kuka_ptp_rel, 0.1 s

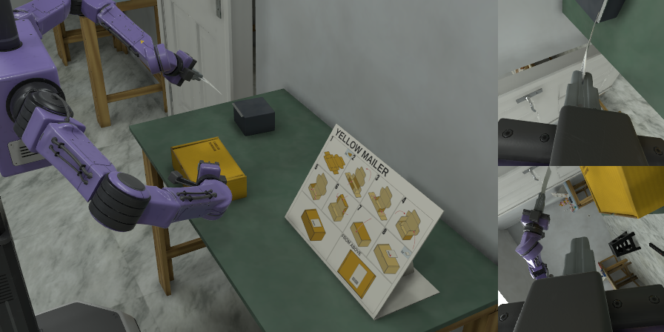R joints 56 78 87 109 11 -44 -9, 443 -179 176, 27 94 -22, -28 -14 -95, 0. L joints 101 43 61 111 -116 -97 32, 600 238 231, 71 40 -58, -64 2 -77, 0. Torso joints 788. Base. Camera -40 -1449 1091, 36 75 -56, 90 -44 -1

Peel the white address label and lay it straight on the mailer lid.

R: PTP_REL {A1 3.99, A2 -1.95, A3 -1.50, A4 -0.90, A5 -7.14, A6 -1.24, A7 4.48}
L: PTP_REL {A1 -0.89, A2 -3.05, A3 0.27, A4 0.28, A5 1.42, A6 -3.12, A7 4.40}
L: GRIP(0.0)
